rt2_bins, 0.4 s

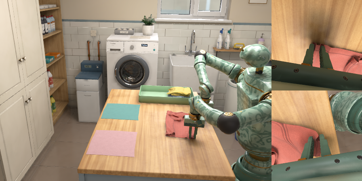R 359 -108 15, 0 0 -100, -100 9 0, 17. L 458 125 15, 0 -1 -100, 99 -10 0, 16. Base. Camera 708 1408 778, 6 -93 -36, -100 -7 1

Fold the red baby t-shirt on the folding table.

0 130 128 128 128 128 128 227 130 128 128 128 128 128 236 128 128 128
